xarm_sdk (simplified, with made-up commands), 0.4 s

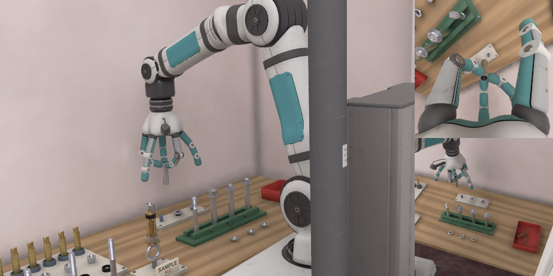R 548 -72 988, 0 0 -100, 100 -7 0, 11, tips 0 -13 132, 91 -29 145, 8 11 132, -8 11 132, -89 -29 145. Camera -417 850 1337, 65 -73 -20, -76 -65 -5
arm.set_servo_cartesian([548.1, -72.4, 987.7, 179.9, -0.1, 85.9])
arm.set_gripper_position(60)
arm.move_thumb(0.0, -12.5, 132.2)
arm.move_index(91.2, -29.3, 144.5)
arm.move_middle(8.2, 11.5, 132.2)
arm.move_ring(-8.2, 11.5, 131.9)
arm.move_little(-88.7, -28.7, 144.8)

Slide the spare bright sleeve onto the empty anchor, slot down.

arm.set_servo_cartesian([465.3, -61.7, 993.0, 180.1, -0.1, 85.9])
arm.set_gripper_position(0)
arm.move_thumb(0.0, -6.2, 127.5)
arm.move_index(90.8, -29.1, 144.7)
arm.move_middle(4.6, 6.9, 128.2)
arm.move_ring(-4.7, 7.0, 128.2)
arm.move_little(-88.9, -28.6, 144.7)
